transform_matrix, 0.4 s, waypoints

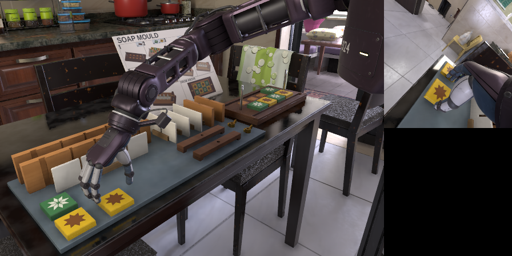R 528 -7 814, -4 3 -100, 65 76 0, 62, tips 13 2 105, 17 77 106, 4 76 105, -11 77 103, -24 78 91. Base. Camera 349 471 1166, 4 -91 -42, -100 -4 -1
matrix: -0.759 0.650 -0.037 0.528 0.649 0.760 0.026 -0.007 0.045 -0.004 -0.999 0.814; gripper: 0.062; thumb: 0.013 0.002 0.105; index: 0.017 0.077 0.106; middle: 0.004 0.076 0.105; ring: -0.011 0.077 0.103; little: -0.024 0.078 0.091
base: 0.000 0.000 0.000

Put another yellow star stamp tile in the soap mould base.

matrix: -0.759 0.650 -0.037 0.526 0.649 0.760 0.025 -0.009 0.044 -0.005 -0.999 0.811; middle: 0.004 0.077 0.106
